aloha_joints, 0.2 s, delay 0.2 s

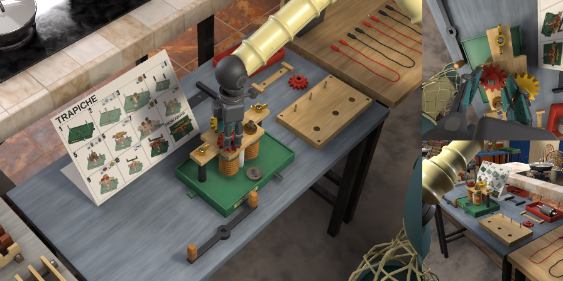R joints 124 1 61 92 -53 -66 22, 664 226 185, 0 1 -100, 79 -62 0, 52. Torso joints 583. Base. Camera 43 1128 1407, 40 -52 -75, -80 -61 0
[2.172, 0.013, 1.070, 1.599, -0.922, -1.147, 0.379, 0.46, 0.583, 0.000, 0.000, 0.000]

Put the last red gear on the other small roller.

[2.196, 0.035, 1.079, 1.607, -0.906, -1.168, 0.356, 0.46, 0.583, 0.000, 0.000, 0.000]
